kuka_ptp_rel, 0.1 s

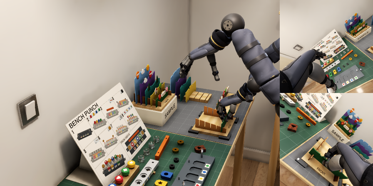R joints 42 9 -92 105 -1 -89 86, 391 90 63, 9 2 -100, 98 16 9, 0, tips 15 39 124, 21 54 125, 4 52 125, -13 50 121, -28 50 109. L joints 3 73 39 118 79 -100 17, 404 459 432, 0 0 -100, -100 0 0, 96, tips 15 12 123, 21 -106 124, 4 -106 125, -13 -107 122, -28 -104 102. Torso joints 812. Base. Camera 50 1599 929, 42 -80 -43, -89 -45 -4

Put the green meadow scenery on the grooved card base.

R: PTP_REL {A1 -0.30, A2 -0.02, A3 -0.17, A4 -0.61, A5 -0.33, A6 0.58, A7 0.15}
R: SET_thumb({thumb_x 0.3, thumb_y 5.0, thumb_z -2.3})
R: SET_index({index_x 0.3, index_y -3.1, index_z -0.8})
R: SET_middle({middle_x 0.4, middle_y -1.6, middle_z -0.2})
